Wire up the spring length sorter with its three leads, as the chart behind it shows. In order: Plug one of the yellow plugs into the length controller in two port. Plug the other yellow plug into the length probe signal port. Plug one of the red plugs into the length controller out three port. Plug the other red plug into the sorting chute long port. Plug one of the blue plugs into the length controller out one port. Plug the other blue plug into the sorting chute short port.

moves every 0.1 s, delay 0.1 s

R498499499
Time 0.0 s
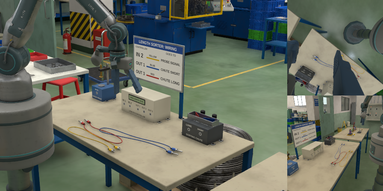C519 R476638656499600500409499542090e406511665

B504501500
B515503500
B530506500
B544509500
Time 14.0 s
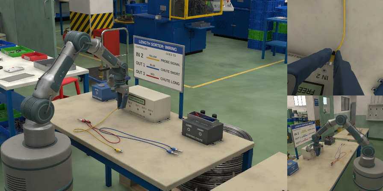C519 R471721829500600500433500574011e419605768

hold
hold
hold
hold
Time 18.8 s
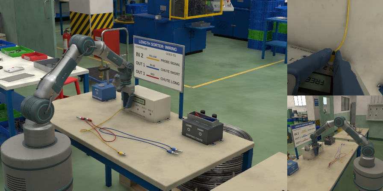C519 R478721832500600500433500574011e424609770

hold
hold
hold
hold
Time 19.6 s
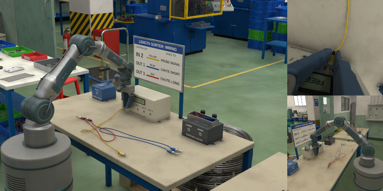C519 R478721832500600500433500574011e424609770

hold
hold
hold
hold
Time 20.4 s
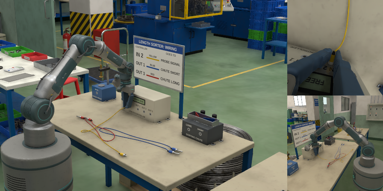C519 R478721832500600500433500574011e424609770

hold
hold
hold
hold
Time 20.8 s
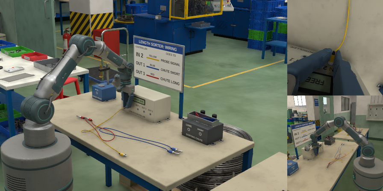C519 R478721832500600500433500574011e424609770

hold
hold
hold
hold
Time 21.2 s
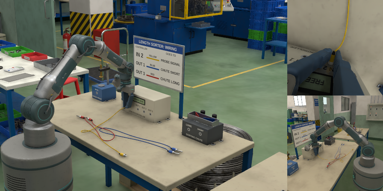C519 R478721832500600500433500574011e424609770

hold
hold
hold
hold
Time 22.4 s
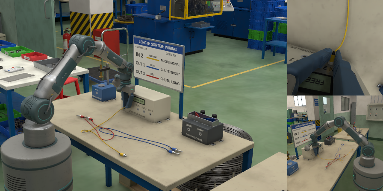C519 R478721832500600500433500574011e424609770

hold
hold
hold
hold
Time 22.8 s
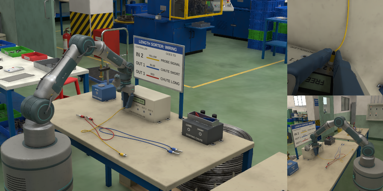C519 R478721832500600500433500574011e424609770

hold
hold
hold
hold
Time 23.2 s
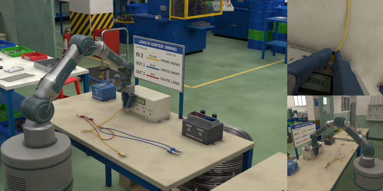C519 R478721832500600500433500574011e424609770

hold
hold
hold
hold
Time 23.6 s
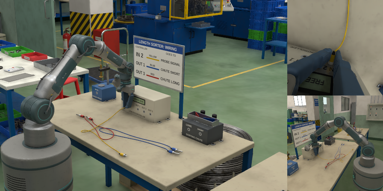C519 R478721832500600500433500574011e424609770

hold
hold
hold
hold
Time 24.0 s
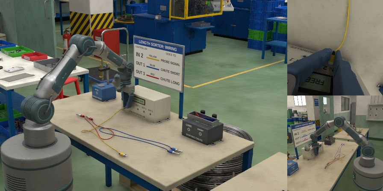C519 R478721832500600500433500574011e424609770

hold
hold
hold
hold
R499498499500500500511
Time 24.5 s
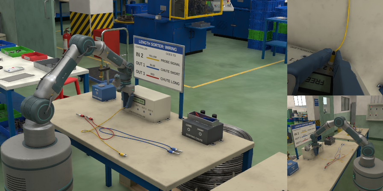C519 R478721832500600500433500574011e424609770

hold
hold
hold
R499497499
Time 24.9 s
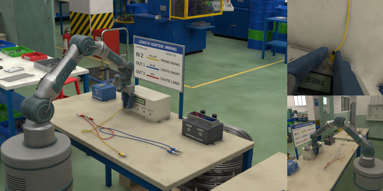C519 R478721832499600500432500574022e424609770

R497491499
R495483496
R492474490
R491471479501503500500
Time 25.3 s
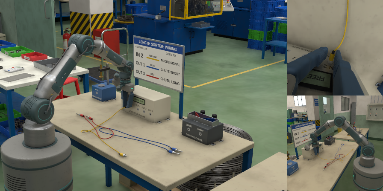C519 R477716831500600500433500574022e422606767

R492472462502510501500
R494479447503515503500
R498489438503517503500
R500498436503518503500
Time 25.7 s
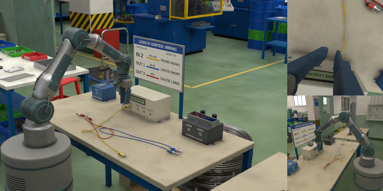C519 R475707814498600504444496583022e416594752

R501501436503518502500
R501501436503518502500
R501501436503518501500
R501501436503518501500
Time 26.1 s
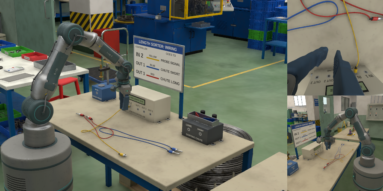C519 R475708788496599510468489594022e413587737

R501501436503518501500
R501501436503518501500
R502502435503518500500
R502501435503518499500
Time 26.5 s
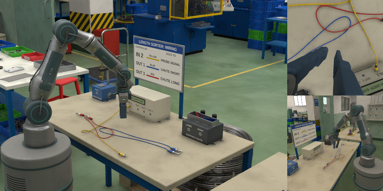C519 R476709762498599517493483598022e409583725

R502501435503518499500
R502501435503518499500
R502502435503517499500
R502502435503517499500
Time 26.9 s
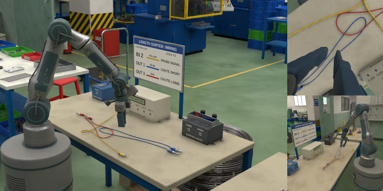C519 R477710735504597523519477595022e406581715

R502502435503518499500
R502501435503518499500
R502501434502518498500
R502501437502517498500
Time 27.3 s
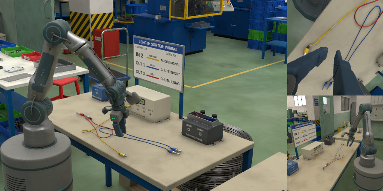C519 R478711709512595527542470586022e406582705

R501502447501515498500
R501501459501511499500
R501500473500507499500
R501500483499504499500
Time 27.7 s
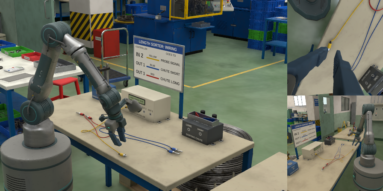C519 R479711689519594528557466575022e406583699

R500500493
R500499498
hold
R499499500500500500500
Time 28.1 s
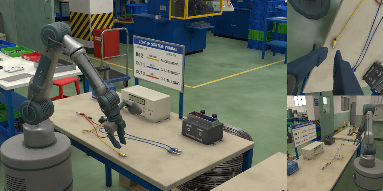C519 R480712686521594526558467574022e407583698

R499499500
hold
hold
hold
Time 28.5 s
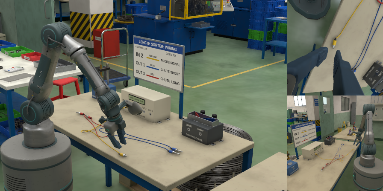C519 R480712686521594526558467574022e407583698

hold
hold
hold
R499502504500500500509
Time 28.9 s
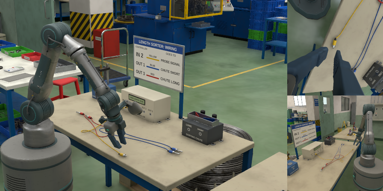C519 R480712686521594526558467574022e407583698

R499506508
R498514516500498500500
R498521521500497500500
R498528519
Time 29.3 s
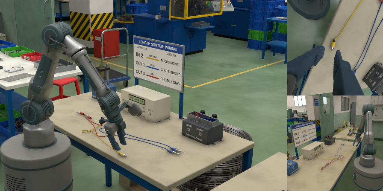C519 R479716691520594527557467575031e410584699

R498530513500498500500
R498524505
R498515501500500499486
R499507500
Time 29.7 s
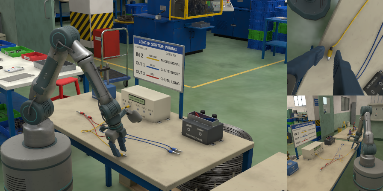C519 R479727696519594527555467576031e418588697

R499504500
R499503500
R499503499
R499503499
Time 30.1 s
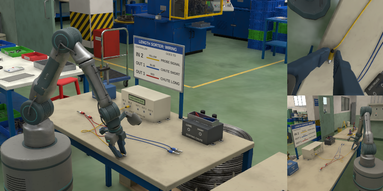C519 R479729696520594527555466576017e419589696

R499502499
R498502499
R498502499500500500483
hold
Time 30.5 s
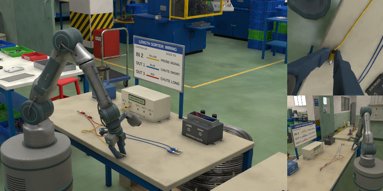C519 R479730695520594527555467576016e420589696

hold
hold
hold
hold
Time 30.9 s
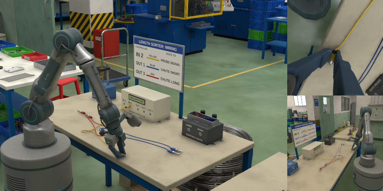C519 R479731695520594527556467576011e420589696

hold
hold
hold
hold
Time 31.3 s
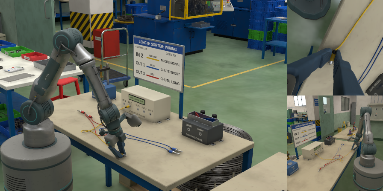C519 R479731695520594527556466576011e420589696

hold
R500495501
R501489503
R503477507500498500500
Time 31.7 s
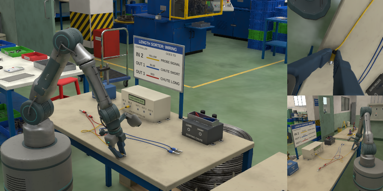C519 R479730695520594527556467576011e419588696

R506466512500497500500
R513456521500494500500
R518451530500492500500
R523451537500490500500
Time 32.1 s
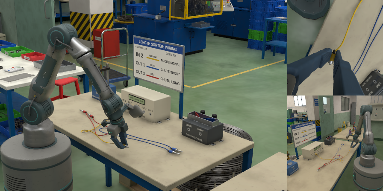C519 R483715702518595527551467580011e410583704

R525454541501490500500
R527458543501490500500
R527459544501491500500
R527459544501491500500
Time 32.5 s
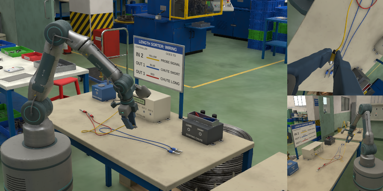C519 R494697718513595528540469586011e408582710

R527459544501490500500
R527459544501490500500
R526460544501490500500
R522462547501491500500
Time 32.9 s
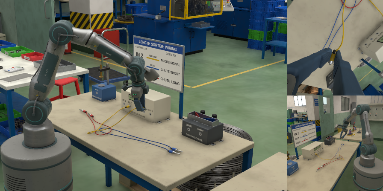C519 R505681736509595529528469591011e413584715

R517466551501491500500
R504475556500491499500
R490485559500490499500
R475498558501490499500
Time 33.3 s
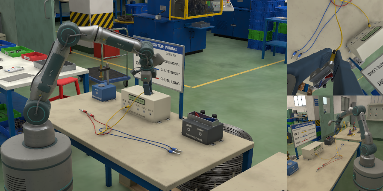C519 R510669758505596529516470594011e416586723

R466507554501491500500
R461514551501491500500
R459516549500491500500
R458517548500490501500
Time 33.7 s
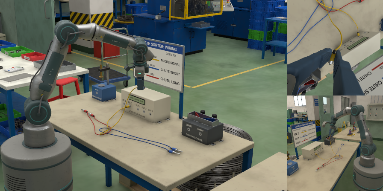C519 R497672781501596529503471596011e410584729

R458517548500490501500
R458517548501491500500
R458517548501491500500
R458516548500491500500
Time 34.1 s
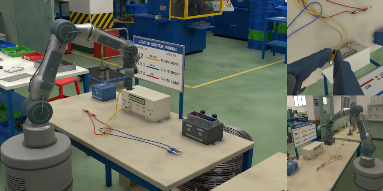C519 R480680801497596529490471595011e407584735

R458517549500490501500
R458517549500490501500
R458517548501491500500
R458517548501491500500
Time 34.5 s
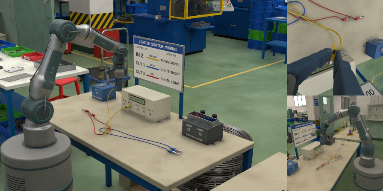C519 R463687821493596526477473593011e405586745

R458517548501491500500
R459517548500491500500
R459517548500490500500
R459517548500490500500
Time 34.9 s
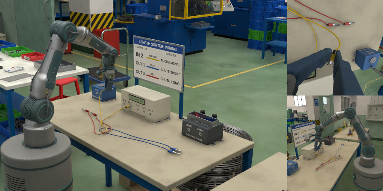C519 R446695841490596525465474590011e404591757

R458517548501491501500
R458517548501491501500
R459517548501491500500
R460517548501490500500
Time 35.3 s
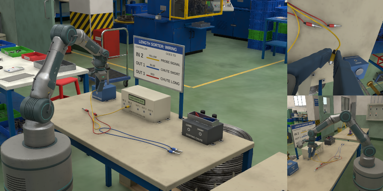C519 R430702861487597522453474584011e401598771

R461518548501490500500
R466522549500491500500
R474525549500491500500
R488527541501492500500
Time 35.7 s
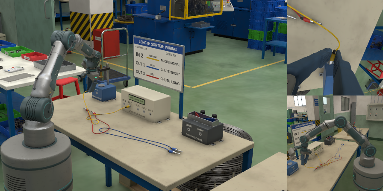C519 R414710881485597519441475577011e398612788

R501524531502494500500
R508517518
R509511509501499500500
R506504503
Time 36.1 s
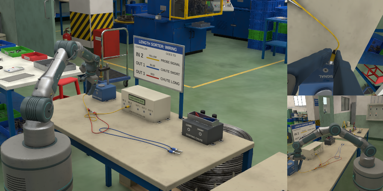C519 R414720893483597519436475573011e399623796

hold
hold
hold
hold
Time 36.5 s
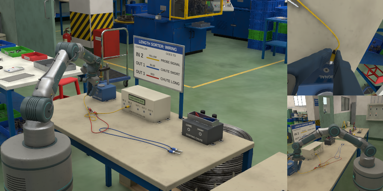C519 R415720894483597519436475572011e400624796

hold
R501499498
R502498498
hold
R501498499
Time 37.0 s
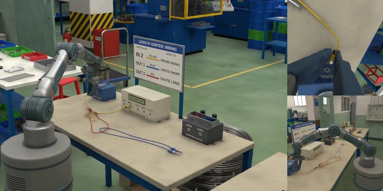C519 R416720893483597519436475572011e400624796

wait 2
R501499499
R503499500500500501500
R504498501
R505498501499500501500
